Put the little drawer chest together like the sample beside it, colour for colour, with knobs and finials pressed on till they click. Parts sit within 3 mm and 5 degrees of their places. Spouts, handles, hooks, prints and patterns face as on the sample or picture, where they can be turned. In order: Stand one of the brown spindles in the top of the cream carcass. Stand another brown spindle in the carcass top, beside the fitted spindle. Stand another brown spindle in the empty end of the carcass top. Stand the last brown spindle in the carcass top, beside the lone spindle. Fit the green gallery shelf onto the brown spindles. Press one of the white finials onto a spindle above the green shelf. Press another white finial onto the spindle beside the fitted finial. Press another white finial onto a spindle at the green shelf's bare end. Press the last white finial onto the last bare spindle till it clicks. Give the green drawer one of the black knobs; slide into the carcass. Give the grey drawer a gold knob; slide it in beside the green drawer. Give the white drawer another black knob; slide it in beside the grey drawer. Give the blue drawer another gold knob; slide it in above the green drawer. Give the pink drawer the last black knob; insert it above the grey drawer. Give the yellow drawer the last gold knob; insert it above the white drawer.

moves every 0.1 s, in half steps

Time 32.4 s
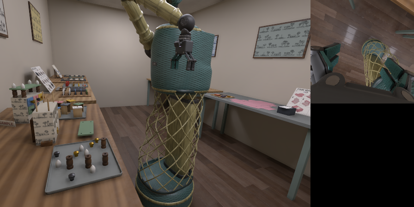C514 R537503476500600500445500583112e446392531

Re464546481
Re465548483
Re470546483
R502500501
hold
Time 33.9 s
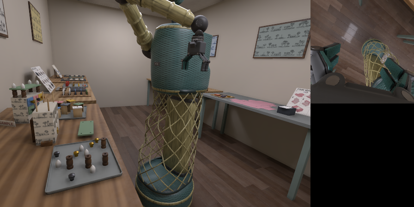C514 R557503477500600500431501572112e448403511

B500500560
B500500565
B500500569
B500500574
B500500577
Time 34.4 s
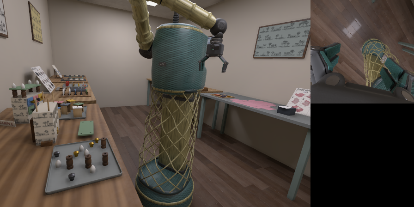C514 R585503484500600500415500552112e470403490

R502498501 B500500579
R502498501500498500500 B500500581
B500500582
B500500583
B500500583
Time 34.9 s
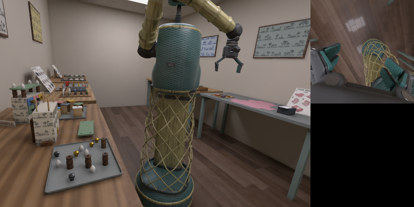C514 R614503503500600500403500522112e503403473

B500500582
B500500581
B500500578
B500500575
B500500571
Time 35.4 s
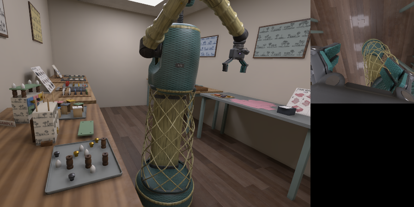C514 R635503528500600500400500492112e538403466

B500500567
B500500562
B500500557
R498500499 B500500551
B500500545
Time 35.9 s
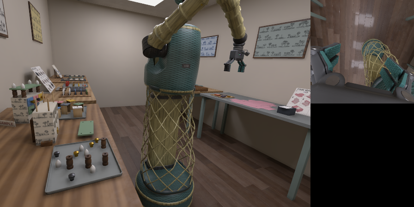C514 R646503549500600500404500471112e566403469

B500500538
B500500531
B500500524
R498500499500502500500 B500500516
B500500508
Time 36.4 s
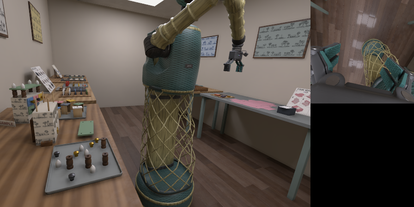C514 R648503559500600500407500463112e578403472

B502500502
B510500500
B520500500
B531500500
B541500499
